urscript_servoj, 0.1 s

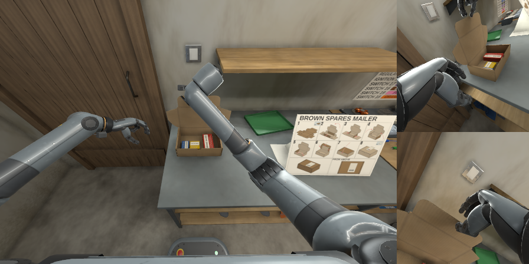R joints 47 8 -29 94 -5 -83 42, 688 -15 1100, 35 1 -94, 94 1 35, 25, tips 17 28 123, 26 69 124, 6 68 124, -13 40 66. L joints 10 72 -13 113 95 -48 -8, 546 265 957, -2 -34 -94, -82 55 -18, 46, tips 17 -16 124, 26 -78 124, 6 -78 125, -13 -40 66. Torso joints 671. Base. Head -1 47. Camera 131 1 1426, 69 -1 -73, -1 -100 0
servoj([0.8240, 0.1475, -0.5105, 1.6420, -0.0808, -1.4569, 0.7366]) # right
rq_move(189) # right
set_thumb([0.017, 0.028, 0.123]) # right
set_index([0.026, 0.069, 0.124]) # right
set_middle([0.006, 0.068, 0.124]) # right
set_ring([-0.013, 0.040, 0.066]) # right
servoj([0.1754, 1.2504, -0.2336, 1.9764, 1.6624, -0.8441, -0.1459]) # left
rq_move(134) # left
set_thumb([0.017, -0.016, 0.124]) # left
set_index([0.026, -0.078, 0.124]) # left
set_middle([0.006, -0.078, 0.125]) # left
set_ring([-0.013, -0.040, 0.066]) # left
set_torso([0.671])
set_base([0.000, 0.000, 0.0000])
set_head([-0.0089, 0.8147])

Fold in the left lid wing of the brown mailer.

servoj([0.8083, 0.2018, -0.5640, 1.6479, -0.0512, -1.4255, 0.7938]) # right
rq_move(202) # right
set_thumb([0.017, 0.030, 0.123]) # right
set_index([0.026, 0.065, 0.124]) # right
set_middle([0.006, 0.064, 0.124]) # right
set_ring([-0.013, 0.040, 0.067]) # right
servoj([0.4258, 1.0752, -0.3399, 1.6886, 1.7647, -0.9660, -0.1323]) # left
rq_move(132) # left
set_thumb([0.017, -0.015, 0.124]) # left
set_index([0.027, -0.078, 0.124]) # left
set_base([0.000, 0.000, 0.0003])
set_head([-0.0101, 0.8145])
